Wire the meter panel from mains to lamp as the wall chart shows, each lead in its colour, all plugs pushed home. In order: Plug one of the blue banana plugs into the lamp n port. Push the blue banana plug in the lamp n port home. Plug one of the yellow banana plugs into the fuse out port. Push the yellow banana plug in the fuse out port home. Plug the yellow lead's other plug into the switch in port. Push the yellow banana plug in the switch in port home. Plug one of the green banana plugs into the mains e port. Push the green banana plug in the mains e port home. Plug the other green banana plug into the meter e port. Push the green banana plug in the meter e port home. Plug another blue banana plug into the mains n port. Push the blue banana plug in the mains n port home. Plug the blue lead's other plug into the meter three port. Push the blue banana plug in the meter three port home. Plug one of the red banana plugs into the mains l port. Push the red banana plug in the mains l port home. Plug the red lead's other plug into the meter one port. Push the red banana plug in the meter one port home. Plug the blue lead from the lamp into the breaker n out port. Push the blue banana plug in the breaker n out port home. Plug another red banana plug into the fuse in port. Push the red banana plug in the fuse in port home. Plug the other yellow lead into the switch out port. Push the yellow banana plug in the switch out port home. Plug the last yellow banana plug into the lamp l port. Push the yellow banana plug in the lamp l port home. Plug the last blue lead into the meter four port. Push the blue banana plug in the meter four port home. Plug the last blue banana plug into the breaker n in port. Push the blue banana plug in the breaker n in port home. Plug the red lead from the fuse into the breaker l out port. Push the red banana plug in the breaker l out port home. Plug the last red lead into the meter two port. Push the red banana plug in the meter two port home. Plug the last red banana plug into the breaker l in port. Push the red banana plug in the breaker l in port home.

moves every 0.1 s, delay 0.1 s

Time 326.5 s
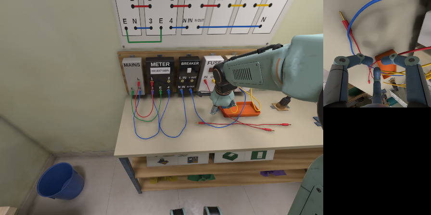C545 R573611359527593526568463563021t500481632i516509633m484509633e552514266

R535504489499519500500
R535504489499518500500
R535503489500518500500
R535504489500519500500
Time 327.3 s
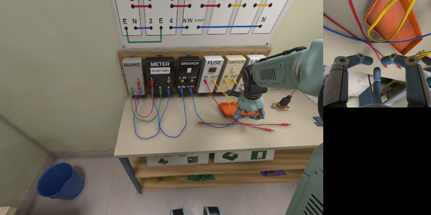C545 R604615349534594506592465516021t500481632i516509633m484509633e559518271

R536503489500518500500
R535504490500518500500
R533504490500518500500
R527503492500514500500
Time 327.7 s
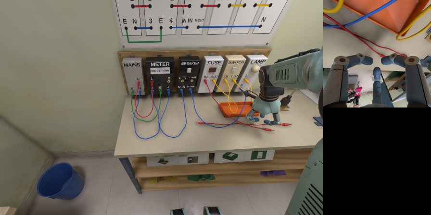C545 R620616344534594497594466490021t500481632i516509633m484509633e565521276

R518502494499510500500
R509501497
R503501499500501499500
hold
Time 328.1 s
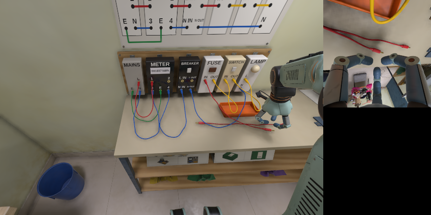C545 R626617341532594492592466478021t500481632i516509633m484509633e568522277

hold
Rt500505504
Rt500510506
Rt500516497
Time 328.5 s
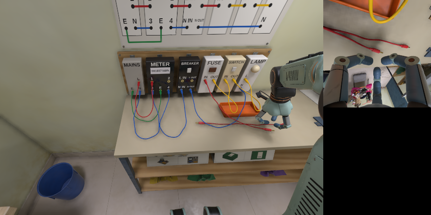C545 R626617341533594492591466478020t500482634i516509633m484509633e567522277

Rt500522488
Rt500521486
Rt500519484
Rt500517483
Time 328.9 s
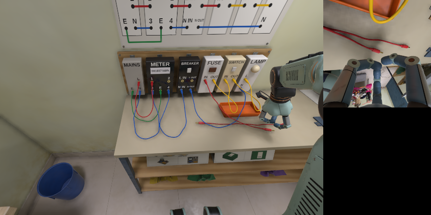C545 R626617341533594492591466479015t500509624i516509633m484509633e567522277

Rt500515481
Rt500511486
hold
hold
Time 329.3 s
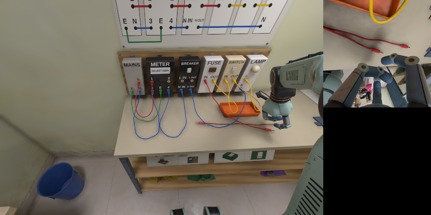C545 R626617341533594492591466479026t500526605i516509633m484509633e567522277

R500507501
R500516501
R501523501
R501526501t500500501
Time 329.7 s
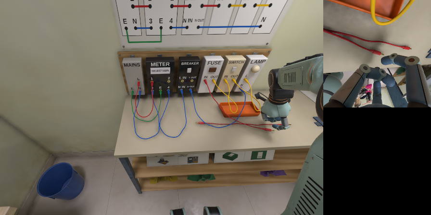C545 R626621342533594492591466479028t500528602i516509633m484509633e568523278

R500523501
R500516501
R500510500t500500498
R500505500
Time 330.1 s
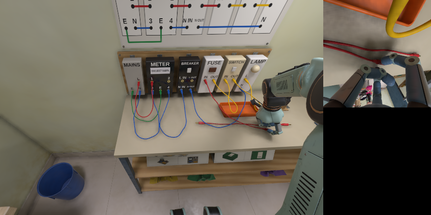C545 R627631342533594492591466479028t500528603i516509633m484509633e570527282

R500502500
R500501500
hold
Rt500500501
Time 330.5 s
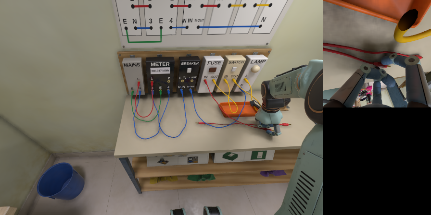C545 R627632342533594492591466479028t500528601i516509633m484509633e570527283

Ri492496502m508496502
Rt500500501i491495500m508495500
Rt500500501i490494496m513493490
Ri492495501m512493489
Rt500499498i487493489
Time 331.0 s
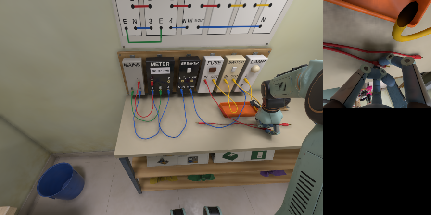C545 R627632342533594492591466478019t500528602i512505634m489504633e570527283

Ri486495489
Rm513497491
Ri488500492
hold
